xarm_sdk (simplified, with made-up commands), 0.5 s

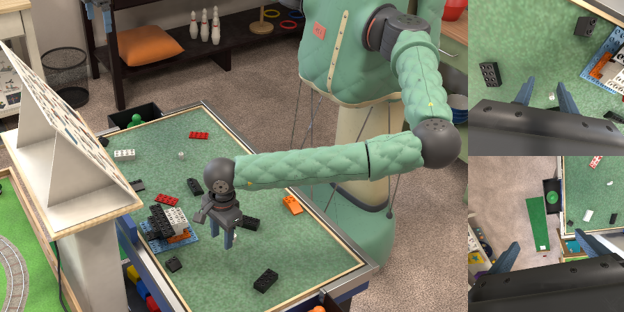R 774 -410 371, 0 0 -100, 0 100 0, 110. L 857 366 88, 0 0 -100, 3 -100 0, 45. Base. Camera 1488 1255 1198, -48 -63 -61, -80 60 1
right.set_servo_cartesian([774.5, -410.4, 370.7, -180.0, -0.1, -180.0])
right.set_gripper_position(850)
left.set_servo_cartesian([857.3, 366.5, 87.9, 180.0, -0.3, 2.0])
left.set_gripper_position(345)
base.move(0.0, 0.0, 0.0)

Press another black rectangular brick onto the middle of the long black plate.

right.set_servo_cartesian([773.9, -409.5, 370.6, -180.0, -0.1, -180.0])
left.set_servo_cartesian([824.4, 474.1, 69.7, 179.9, -0.3, 10.2])
base.move(-0.1, 0.0, 0.0)
